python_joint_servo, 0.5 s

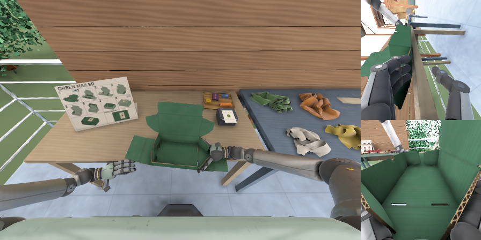R joints 46 52 -98 85 4 51 132, 446 -89 807, 4 99 -11, 100 -3 2, 126, tips 0 -101 126, 23 99 131, 0 92 135, -23 95 134. L joints 37 68 -106 82 30 58 48, 373 272 771, 24 -96 -17, 2 18 -98, 45, tips 0 32 145, 23 -31 147, 0 -30 147, -23 -29 147. Torso joints 737. Base. Head 0 49. Camera 130 1 1461, 66 0 -75, 0 -100 0
right.servo_j([0.803, 0.903, -1.707, 1.480, 0.068, 0.892, 2.308])
right.gripper.move(0.126)
right.move_thumb(0.000, -0.101, 0.126)
right.move_index(0.023, 0.099, 0.131)
right.move_middle(0.000, 0.092, 0.135)
right.move_ring(-0.023, 0.095, 0.134)
left.servo_j([0.645, 1.190, -1.858, 1.435, 0.521, 1.018, 0.838])
left.gripper.move(0.045)
left.move_thumb(0.000, 0.032, 0.145)
left.move_index(0.023, -0.031, 0.147)
left.move_middle(0.000, -0.030, 0.147)
left.move_ring(-0.023, -0.029, 0.147)
torso.move(0.737)
base.move(0.000, 0.000, 0.000)
head.move(-0.001, 0.851)

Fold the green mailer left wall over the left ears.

right.servo_j([0.777, 0.880, -1.692, 1.437, 0.082, 0.935, 2.328])
right.move_thumb(0.000, -0.098, 0.129)
right.move_middle(0.000, 0.090, 0.136)
right.move_ring(-0.023, 0.093, 0.135)
left.servo_j([1.183, 1.204, -2.080, 1.614, -0.031, 1.084, 0.459])
left.move_ring(-0.023, -0.031, 0.147)
head.move(-0.002, 0.852)
